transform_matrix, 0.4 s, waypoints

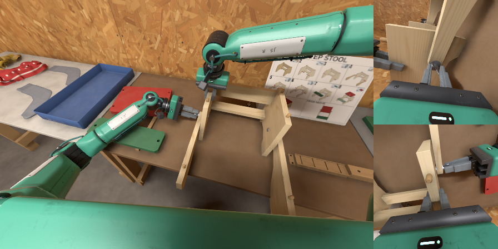R 593 -63 165, 17 -4 -98, 23 97 0, 19. L 573 -5 76, -10 -97 -23, -7 24 -97, 20. Base. Camera 131 5 537, 63 4 -77, 6 -100 0
right matrix: -0.959 0.226 0.171 0.593 0.222 0.974 -0.040 -0.063 -0.176 0.000 -0.984 0.165; gripper: 0.019
left matrix: -0.992 -0.070 -0.104 0.573 0.084 0.241 -0.967 -0.005 0.093 -0.968 -0.233 0.076; gripper: 0.020
base: 0.000 0.000 0.000

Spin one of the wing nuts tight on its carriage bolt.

right matrix: -0.959 0.226 0.170 0.592 0.222 0.974 -0.040 -0.064 -0.174 -0.001 -0.985 0.165; gripper: 0.045
left matrix: -0.994 -0.036 -0.104 0.574 0.092 0.251 -0.964 -0.006 0.061 -0.967 -0.246 0.074; gripper: 0.058
